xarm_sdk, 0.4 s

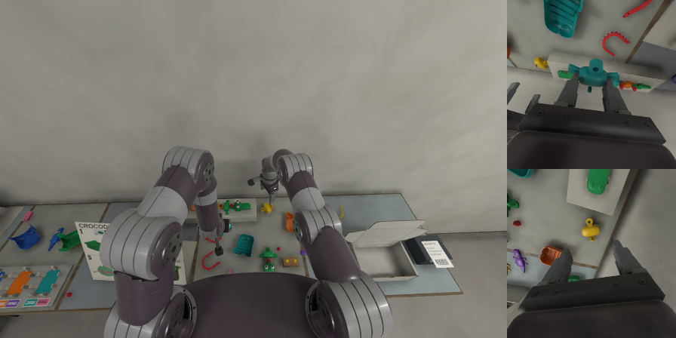R 573 -96 157, 1 0 -100, 90 43 1, 75. L 393 120 200, 44 -2 -90, 3 100 -1, 44. Base. Head -2 49. Camera 21 -3 993, 65 -3 -76, -4 -100 0
right.set_servo_cartesian([573.4, -96.4, 157.1, 179.5, 0.5, 115.8])
right.set_gripper_position(680)
left.set_servo_cartesian([393.0, 119.8, 200.4, -179.6, 26.0, 178.3])
left.set_gripper_position(400)
base.move(0.0, 0.0, 0.0)
head.move(-2.2, 49.2)

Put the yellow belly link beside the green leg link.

right.set_servo_cartesian([573.4, -95.9, 117.5, 179.5, 0.5, 115.8])
left.set_servo_cartesian([393.2, 120.0, 160.7, -179.6, 26.0, 178.3])
left.set_gripper_position(312)
